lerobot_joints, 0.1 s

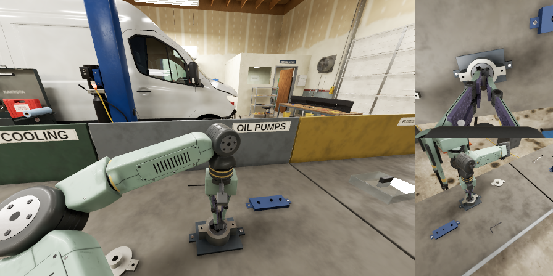R joints -49 109 62 121 58 102 112, 553 -108 97, 0 0 -100, -22 -98 0, 9. Torso joints 575. Base. Camera 248 -16 465, 92 -16 -35, -17 -98 0
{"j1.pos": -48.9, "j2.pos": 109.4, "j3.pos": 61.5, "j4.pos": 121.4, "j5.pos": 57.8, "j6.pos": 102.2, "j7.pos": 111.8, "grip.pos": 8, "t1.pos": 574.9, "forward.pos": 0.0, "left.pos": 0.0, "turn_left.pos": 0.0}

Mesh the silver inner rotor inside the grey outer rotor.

{"j1.pos": -48.8, "j2.pos": 109.1, "j3.pos": 61.5, "j4.pos": 121.5, "j5.pos": 58.0, "j6.pos": 102.3, "j7.pos": 112.2, "grip.pos": 0, "t1.pos": 575.0, "forward.pos": -0.1, "left.pos": 0.0, "turn_left.pos": 0.0}
